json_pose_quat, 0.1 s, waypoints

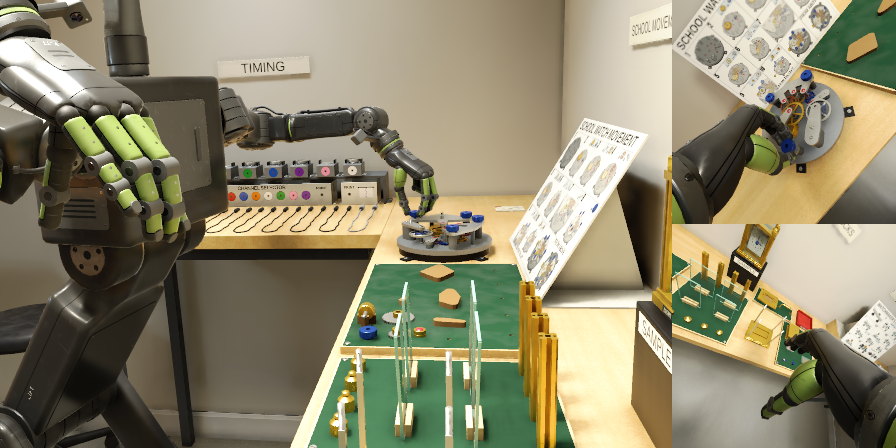R 349 -457 255, 0 0 -100, 100 0 0, 96, tips 15 -12 123, 21 106 124, 4 106 125, -13 107 122, -28 104 102. L 348 496 69, 0 0 -100, -99 15 0, 16, tips 16 -31 125, 24 -63 126, 6 -62 125, -10 -43 56, -22 -42 51. Base. Camera 684 -835 344, -36 91 -21, 93 36 -5
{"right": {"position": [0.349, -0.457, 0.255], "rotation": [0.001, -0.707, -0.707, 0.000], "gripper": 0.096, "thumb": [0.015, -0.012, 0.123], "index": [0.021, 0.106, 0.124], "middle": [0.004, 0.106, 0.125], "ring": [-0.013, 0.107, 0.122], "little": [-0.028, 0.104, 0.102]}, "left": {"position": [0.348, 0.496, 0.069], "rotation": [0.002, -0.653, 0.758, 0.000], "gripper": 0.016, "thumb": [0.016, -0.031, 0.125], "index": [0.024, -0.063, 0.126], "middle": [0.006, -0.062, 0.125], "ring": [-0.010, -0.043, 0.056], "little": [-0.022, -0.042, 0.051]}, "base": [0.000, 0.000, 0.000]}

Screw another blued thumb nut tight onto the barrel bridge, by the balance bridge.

{"right": {"position": [0.349, -0.457, 0.254]}, "left": {"position": [0.348, 0.495, 0.068], "rotation": [0.001, -0.577, 0.817, -0.001], "gripper": 0.002, "thumb": [0.016, -0.041, 0.122], "index": [0.023, -0.056, 0.124], "middle": [0.006, -0.057, 0.123], "ring": [-0.011, -0.043, 0.056], "little": [-0.021, -0.041, 0.052]}, "base": [0.000, 0.000, 0.001]}
